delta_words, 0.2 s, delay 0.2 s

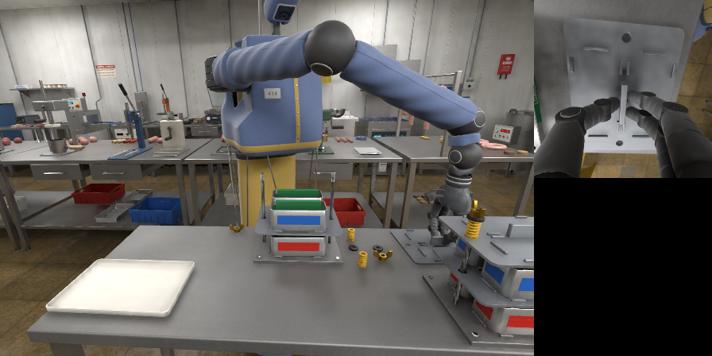R 540 449 736, -1 100 6, 4 -6 100, 9, tips 0 -16 176, 15 15 178, -15 15 178. Base. Camera 485, -1 31 95, 100 2 0

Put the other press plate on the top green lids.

R right 0 close 9t500522489i500482492m500482492 B500500500
